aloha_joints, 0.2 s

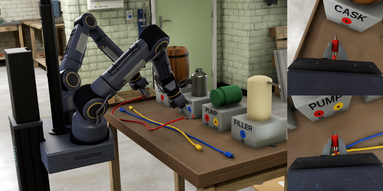R joints -4 47 21 102 95 -46 94, 552 -87 80, 47 -10 -88, -20 -98 0, 18. L joints 23 32 4 103 105 -16 60, 547 392 74, 50 16 -85, 31 -95 0, 18. Torso joints 502. Base. Camera -349 -1688 681, 38 89 -26, 91 -40 -5
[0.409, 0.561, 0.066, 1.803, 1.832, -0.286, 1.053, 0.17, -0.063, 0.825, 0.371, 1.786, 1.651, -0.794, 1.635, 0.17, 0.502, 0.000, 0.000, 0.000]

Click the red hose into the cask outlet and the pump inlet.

[0.565, 0.640, 0.248, 1.705, 1.975, -0.297, 0.688, 0.00, -0.045, 0.916, 0.388, 1.666, 1.647, -0.729, 1.444, 0.00, 0.502, 0.000, 0.000, 0.000]
